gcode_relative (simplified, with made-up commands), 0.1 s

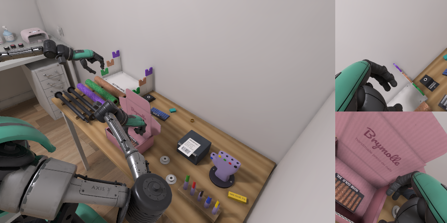R 437 -164 130, -2 -13 -99, 99 -13 -1, 46, tips 15 15 124, 24 77 125, 6 76 126, -10 40 66, -22 39 60. L 579 205 262, 39 -18 -90, -82 38 -43, 31, tips 15 -23 124, 24 -70 125, 6 -70 125, -10 -40 66, -22 -39 60. Base. Camera 38 -571 761, 64 40 -66, 57 -82 5

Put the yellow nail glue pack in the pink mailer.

T1 G91 G1 X-2.1 Y-22.4 Z4.3 A0.0 B0.0 C0.0 S40.3
T1 M100 (thumb) 0.0 6.1 0.0
T1 M100 (index) 0.0 -3.5 0.0
T1 M100 (middle) 0.0 -2.3 0.0
T1 M100 (ring) 0.0 -0.1 -1.2
T1 M100 (little) 0.9 0.1 -0.8
T2 G91 G1 X0.0 Y0.0 Z0.0 A0.0 B0.0 C0.0 S31.4
